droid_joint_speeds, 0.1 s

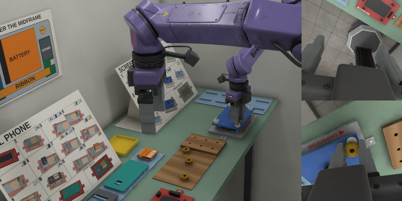R joints 142 75 11 133 -82 -72 -75, 345 -315 81, 0 0 -100, 54 84 0, 25. L joints 152 36 33 89 -12 -102 57, 518 277 394, 0 0 -100, 0 -100 0, 94. Torso joints 795. Base. Camera 328 1031 803, 22 -88 -43, -97 -21 -7

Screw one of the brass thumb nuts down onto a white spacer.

[-0.08, -0.04, 0.03, -0.02, -0.05, 0.07, 0.00, 1.00, 0.00, 0.00, 0.00, 0.00, 0.00, 0.00, 0.00, 0.00, 0.000, 0.000, 0.000, 0.00]
